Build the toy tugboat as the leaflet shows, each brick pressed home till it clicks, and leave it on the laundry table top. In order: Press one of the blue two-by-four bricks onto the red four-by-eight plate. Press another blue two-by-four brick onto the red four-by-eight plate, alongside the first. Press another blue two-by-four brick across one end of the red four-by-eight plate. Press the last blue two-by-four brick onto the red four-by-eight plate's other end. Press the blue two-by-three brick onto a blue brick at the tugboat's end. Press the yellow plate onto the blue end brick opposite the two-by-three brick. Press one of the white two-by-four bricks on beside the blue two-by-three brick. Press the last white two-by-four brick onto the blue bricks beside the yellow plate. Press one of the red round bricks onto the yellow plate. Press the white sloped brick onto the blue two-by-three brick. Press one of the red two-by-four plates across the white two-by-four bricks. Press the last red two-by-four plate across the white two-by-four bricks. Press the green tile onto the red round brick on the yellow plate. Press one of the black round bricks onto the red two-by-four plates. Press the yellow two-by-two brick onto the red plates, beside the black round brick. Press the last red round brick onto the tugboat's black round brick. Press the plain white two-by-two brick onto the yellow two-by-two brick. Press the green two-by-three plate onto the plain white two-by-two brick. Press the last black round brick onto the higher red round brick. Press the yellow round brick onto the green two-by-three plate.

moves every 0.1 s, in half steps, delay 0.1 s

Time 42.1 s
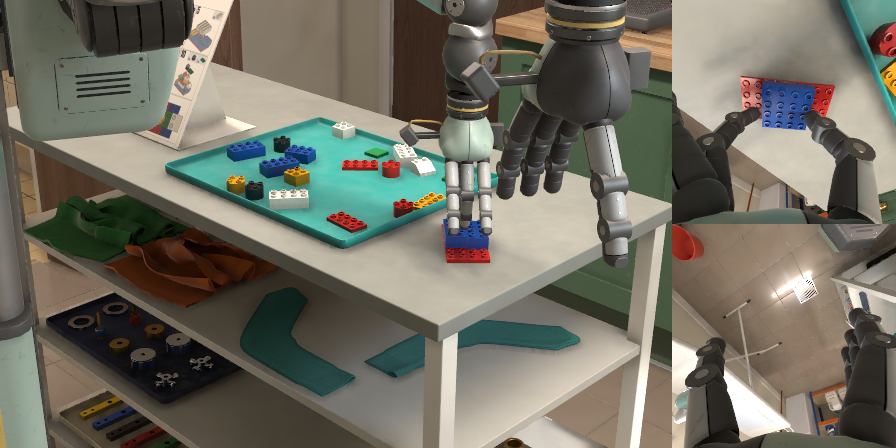C523 R545587459500600500471501596126t500425645i523574647m500574647r477574647e471498449 L545657628500600499501501600042t500527647i523397628m500468649r477398629e490557668

Lm500513499r500498498
Lm500513499
Lm500513498
hold
Lt500499500m500505499
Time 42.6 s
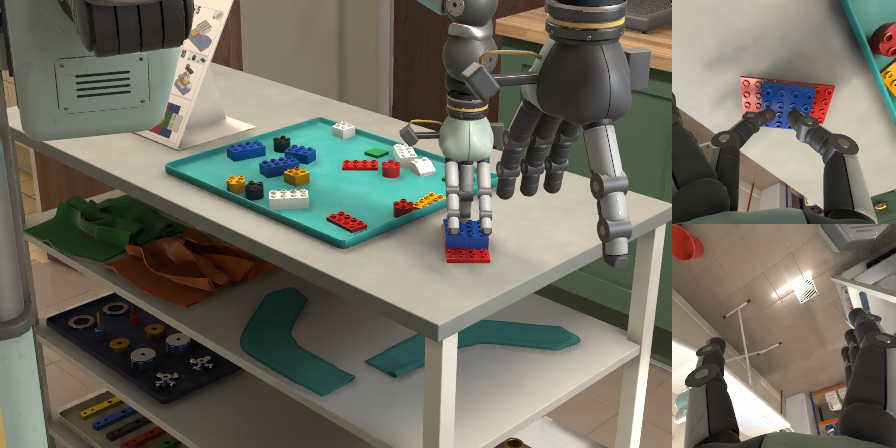C523 R545587459500600500471501596126t500425645i523574647m500574647r477574647e471498449 L545657628500600499501501600007t500512645i523397628m500487647r477398629e490557668

hold
hold
L492502504500502500500
L488506505502504500500
L486508505
L488508505500502498500
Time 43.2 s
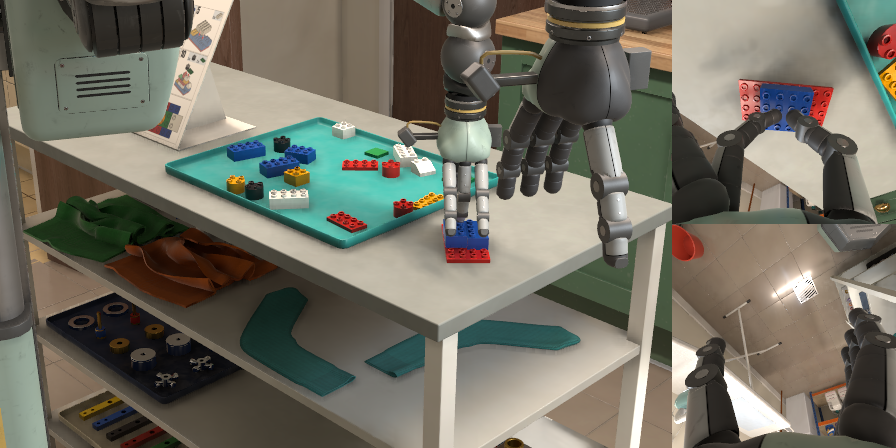C523 R545587459500600500471501596126t500425645i523574647m500574647r477574647e471498449 L544658629500600500503500600004t500511645i523397628m500490647r477398629e490557669

L492508504500502498500
L494510502
L496516500
L498524500
L498532502m500499502
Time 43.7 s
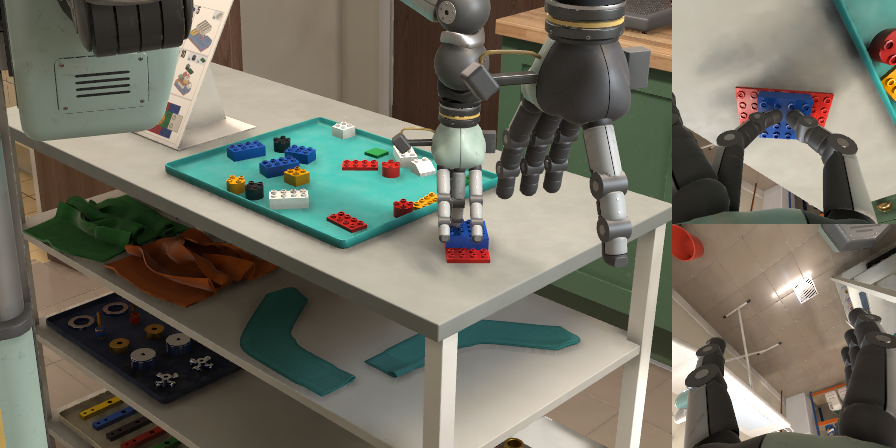C523 R545587459500600500471501596126t500425645i523574647m500574647r477574647e471498449 L543661629501600500503500600003t500512645i523397628m500492645r477398629e489559669

L496538506t500497499m500498503
L496534506t500495499m500498503
L496530508t500493498m500499503
L496514510t500490498
L497496512t500489497m500500503
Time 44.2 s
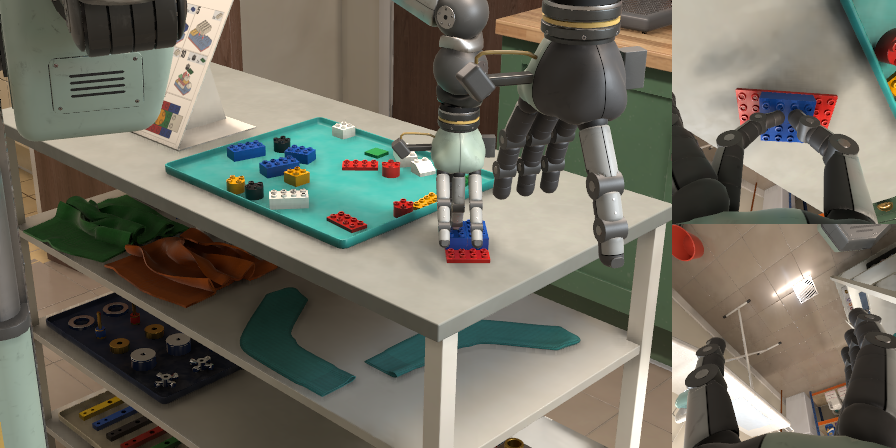C523 R545587459501600500471500596126t500425645i523574647m500574647r477574647e472498450 L543662629501600500503500600002t500513645i523397628m500493644r477398629e489560669

L496482508
L496468502t500503500m500495502
L496466498t500505501m500498501
L496474500m500499500
L496488502
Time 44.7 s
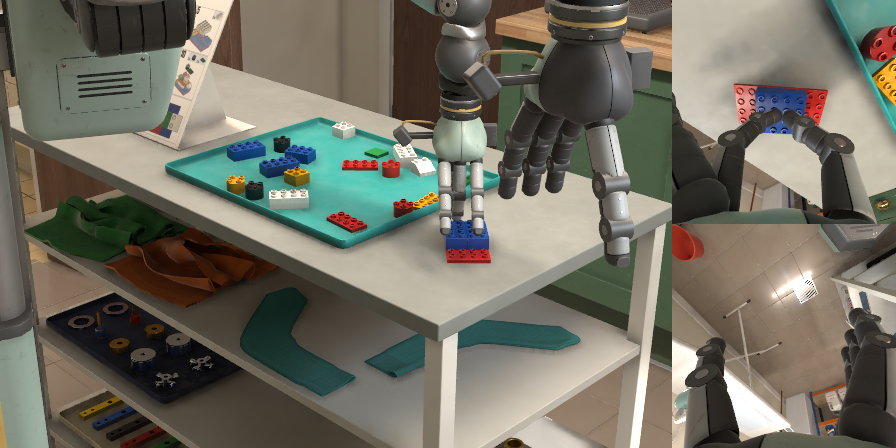C523 R545587459500600500471501596126t500425645i523574647m500574647r477574647e471498449 L543657630501600500503500600002t500510645i523397628m500490647r477398629e489556671

L498496502
hold
hold
L488492511t500501500i500501501m500499500r500499499
L475488523500496500500t500505500m500495500
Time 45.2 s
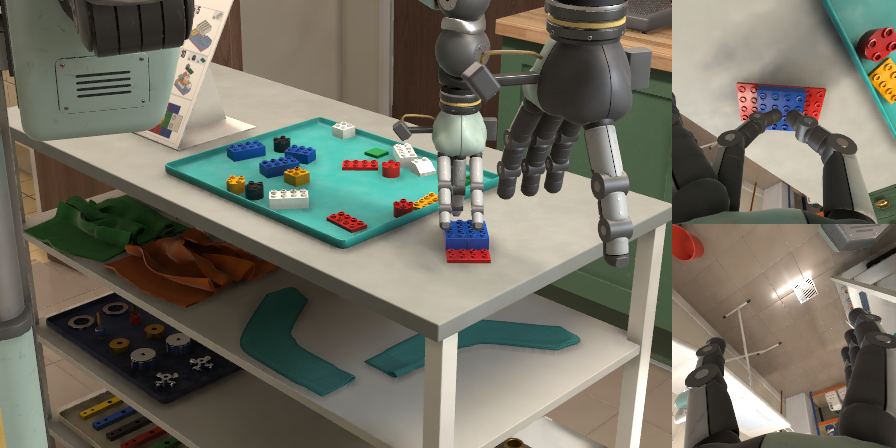C523 R545587460500600500471501596126t500425645i523574647m500574647r477574647e471498449 L543656630500600500504500600003t500511645i523397628m500490647r477398629e488556672

L458490544500480500500t500508500m500492500e474480541
L445494563500464500500t500511500m500490500e461476556
L439498569498452500500t500512500m500489500e449488564
L437500567498444500500t500512500m500488500
L437502567500440500500t500513500m500488500
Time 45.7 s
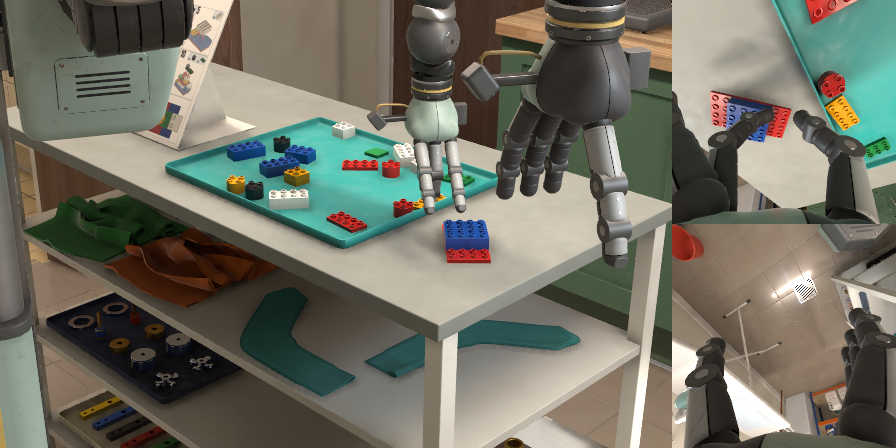C523 R545587460500600500471501596126t500425645i523574647m500574647r477574647e471498449 L530654644500600500474500597027t500523645i523398629m500478647r477398630e475552688

L437502567500440500500t500513500m500488500
L437500567498438500500t500513500m500488500
L437500567498438500500t500512500m500488500
L437502569500438500500t500511500m500490500e424500546
L437502567500440500500
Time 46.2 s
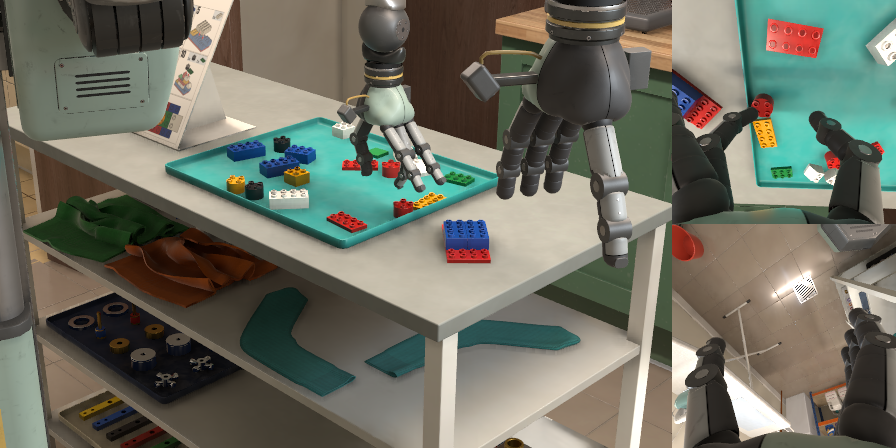C523 R545587459500600500471500596126t500425645i523574647m500574647r477574647e471498449 L513655662501600499425501566062t500540645i523398629m500461647r477398630e455554703

L439502567500440498500
L437502565500440500500
L437500565500440500500
L439500567500440498500
L437502567500440498500
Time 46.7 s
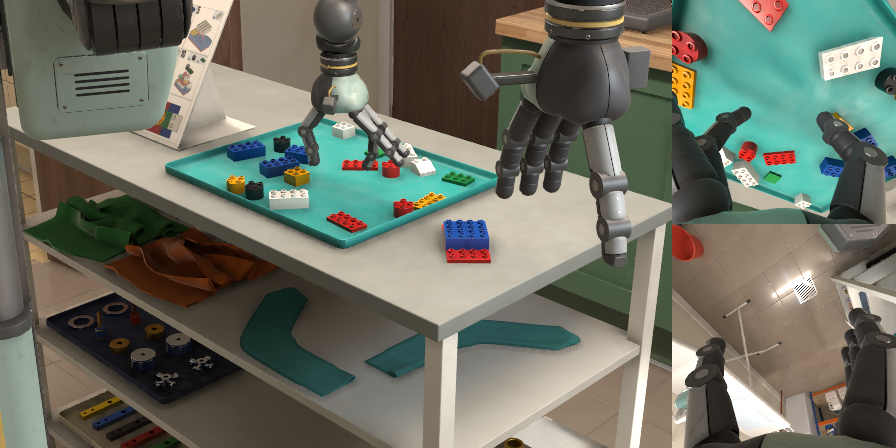C523 R545587460500600500471501596126t500425645i523574647m500574647r477574647e472498449 L497655680502600499401503515071t500546645i523398629m500456647r477398630e432556711

L437502567502440500500
L437502567502438500500
L441502565500442500500
L445506559500456500500
L452510550500472500500
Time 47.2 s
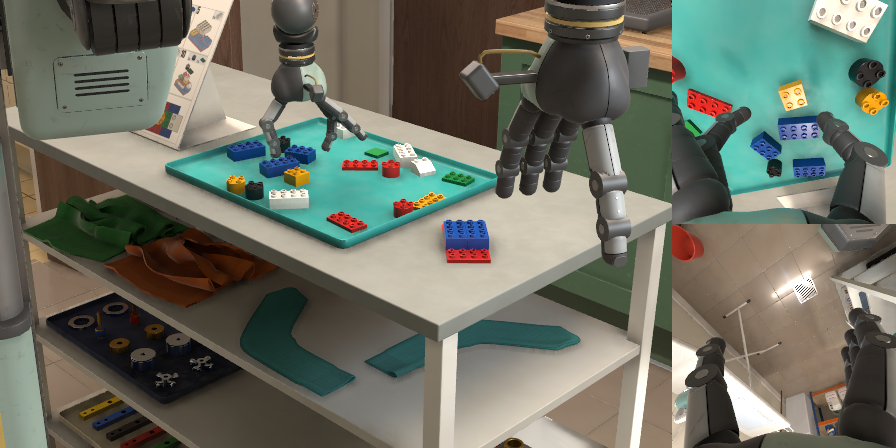C523 R545586460500600500471501596126t500425645i523574647m500574647r477574647e472498449 L481656699503600501408503461071t500546645i523398629m500456647r477398630e412556713

L466514534502486500500
L481516517
L492512506500500500500
hold
hold
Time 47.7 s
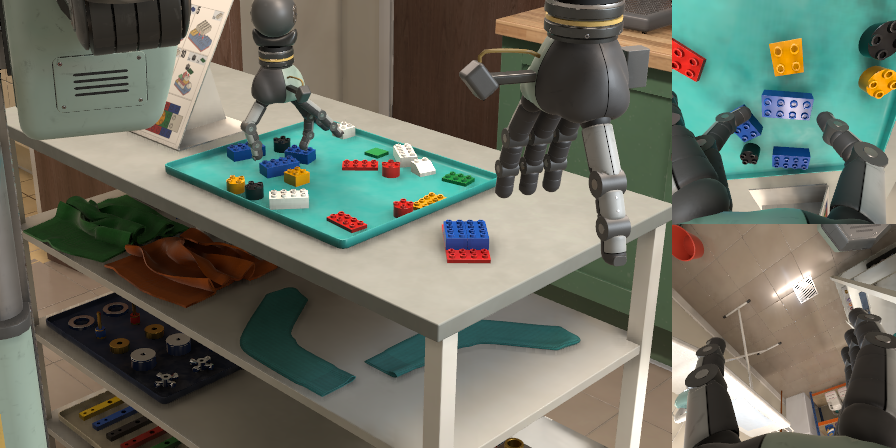C523 R545586460500600499471501596126t500425645i523574647m500574647r477574647e472498450 L475660705503600501412503452071t500546645i523398629m500456647r477398630e407556713

hold
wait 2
L500498498
L500498496
hold
hold
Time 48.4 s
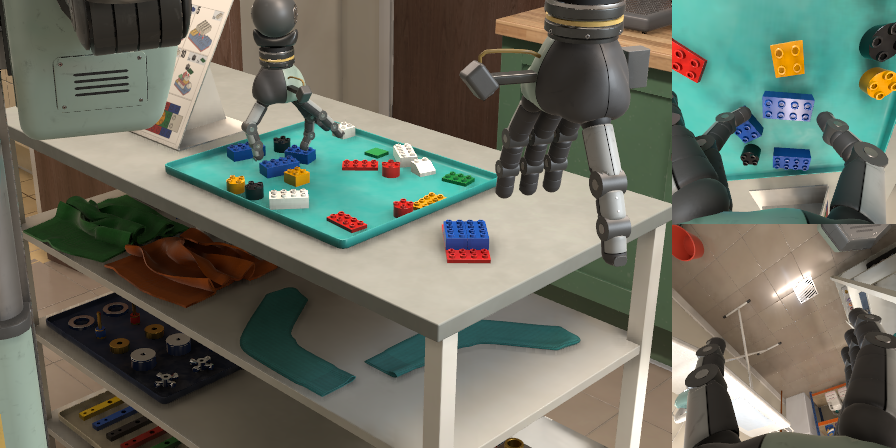C523 R545586460500600499471501596126t500425645i523574647m500574647r477574647e472498450 L475660705503600501412503452071t500546645i523398629m500456647r477398630e407556713

hold
L498512500
L496524500
L496526500
L496522500
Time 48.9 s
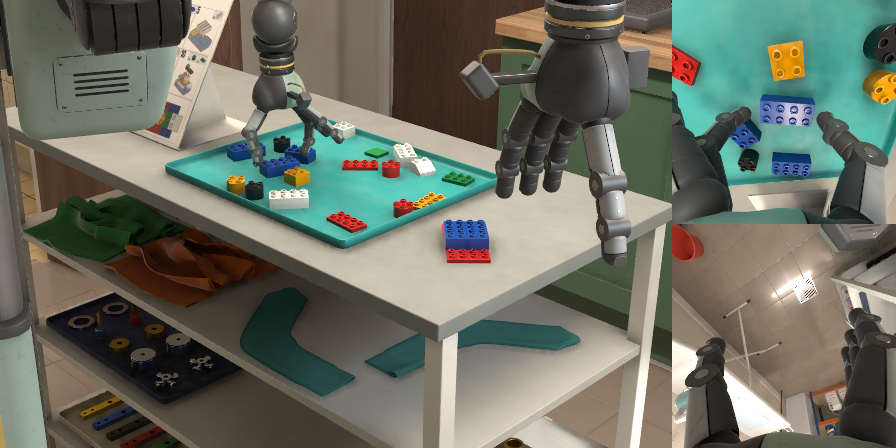C523 R545586460500600499471501596126t500425645i523574647m500574647r477574647e472498450 L475664705503600501412503452072t500546645i523398629m500456647r477398630e408557713

L498516498
L498512498
hold
L498502500
hold
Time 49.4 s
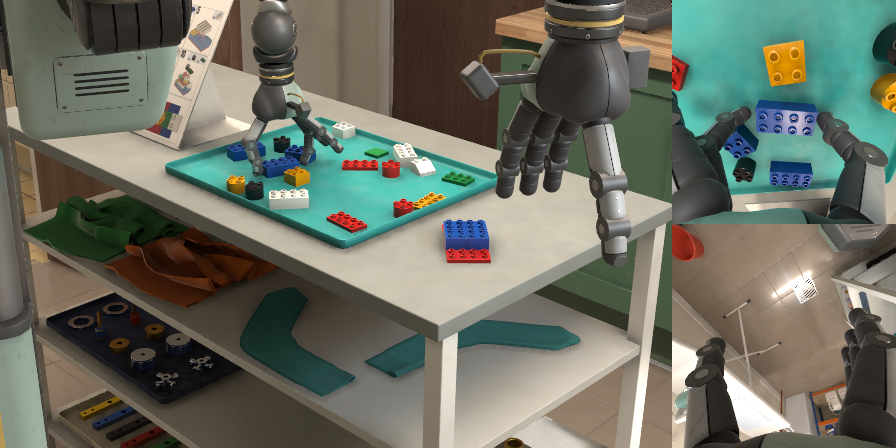C523 R545586460500600499471501596126t500425645i523574647m500574647r477574647e472498449 L475667705503600501412503452071t500546645i523398629m500456647r477398630e409558713

hold
Lt500499500m500501500r500499499
Lt500495500m500504500
Lt500492500m500505500
Lt500495500
Lt500495500m500505500
Lt500495500m500505500
Lt500498499m500504499
Lt500493499i500504503m500511498r500501501
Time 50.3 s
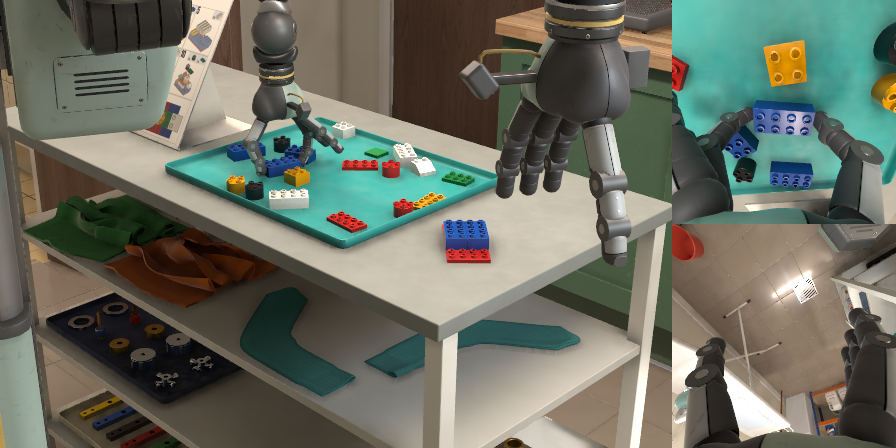C523 R545586460500600499471501596126t500425645i523574647m500574647r477574647e472498450 L475667705503600501412503452060t500539645i523398629m500461647r477399630e409558713

Lt500488498i500506505m500519496r500504504
Lt500486498i500506505m500520496r500507506
Lt500485497i500506505m500521496r500508506
Li500506505r500507505
Li500507505r500506504
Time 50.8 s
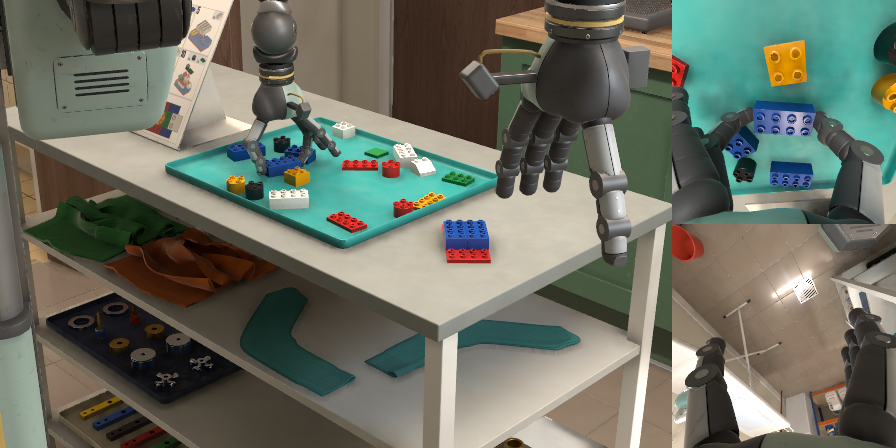C523 R545586460500600499471501596126t500425645i523574647m500574647r477574647e472498450 L475667705503600501412503452058t500538645i523406636m500463646r477408637e409558713

Li500507504r500506504
Lt500486498i500507504r500507504
L498496500i500507504
L500482498i500507504r500504502
L504464494i500507504r500504502
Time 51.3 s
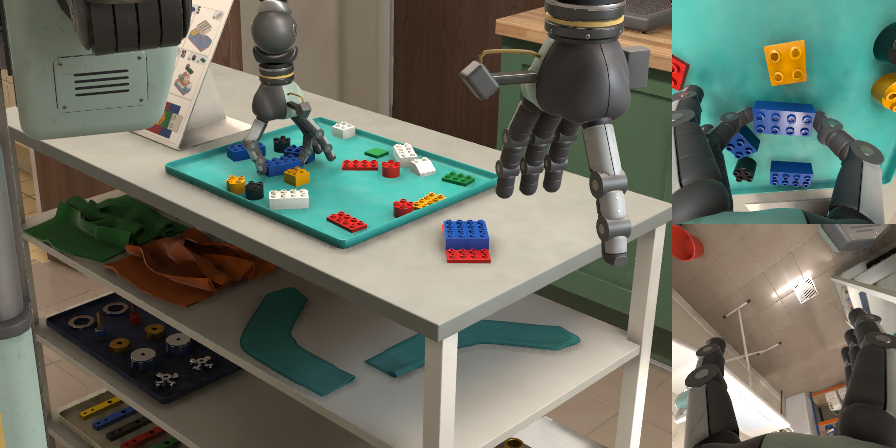C523 R545586460500600499471501596126t500425645i523574647m500574647r477574647e472498449 L475665705503600501412503452058t500538645i523416642m500463646r477416642e409558713

L523454479502502500500
L544452460502504500500i500504502r500504502
L563466441500510500500e570496501
L571484433500516500500e592496496
L577492430500518500500
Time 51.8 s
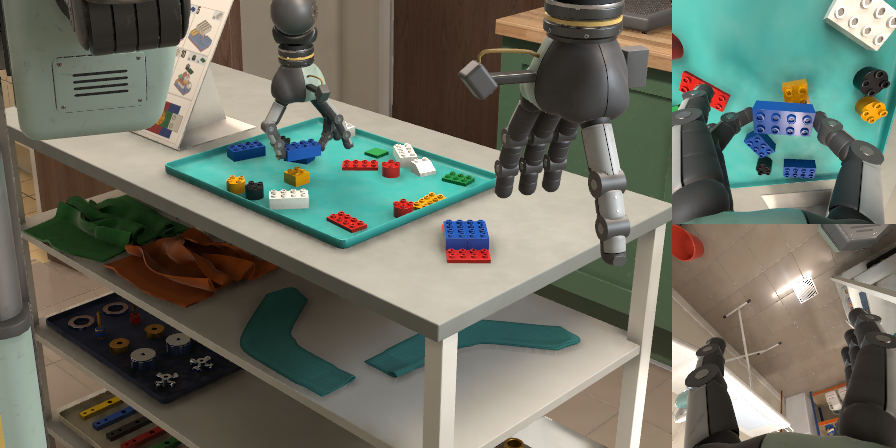C523 R545587460500600499471501596126t500425645i523574647m500574647r477574647e472498450 L488656693504600502409504459058t500538645i523422645m500463646r477420644e421556713

L577496430500518500500
L577498430498518500500r500502500
L575498430498520500500
L575496430500520500500
L575496430500518498500e594500460
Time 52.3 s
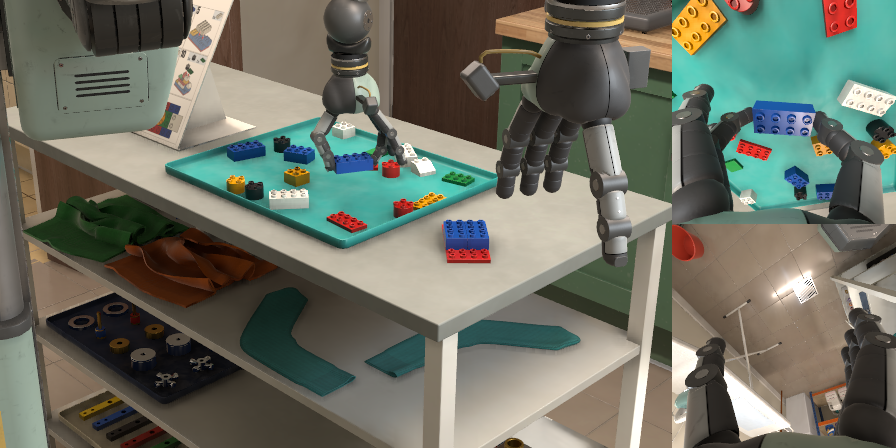C523 R545587460500600499471501596126t500425645i523574647m500574647r477574647e472498450 L509655674503600501403503476058t500538645i523422645m500463646r477422645e447558706

L577498430500518498500e592496454
L577498430500518498500
L577496430500518500500
L575496432500518500500
L575498432500518498500
